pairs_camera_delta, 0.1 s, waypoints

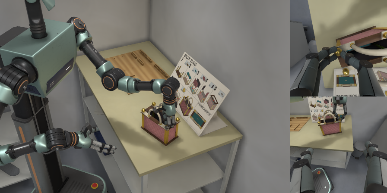R -182 189 1424, 71 10 70, 56 52 -64, 126, tips 0 -75 146, 12 74 147, -12 74 147. L 111 140 1611, -2 78 62, -37 -58 72, 7, tips 0 13 145, 12 -12 146, -12 -10 146. Base. Camera 1251, 1 -78 -62

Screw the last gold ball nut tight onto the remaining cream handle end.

R: position x=+1 y=-1 z=+0 rotation rx=-0.1 ry=+0.0 rz=+0.0 index index_x=+0 index_y=+0 index_z=+0 middle middle_x=+0 middle_y=+0 middle_z=+0 | L: position x=+0 y=+9 z=+7 rotation rx=-0.1 ry=+1.3 rz=+0.8 grip=-7 thumb thumb_x=+0 thumb_y=-24 thumb_z=-13 index index_x=+0 index_y=+21 index_z=-9 middle middle_x=+0 middle_y=+19 middle_z=-10 | base forward=-1 left=-1 turn_left=+0.0
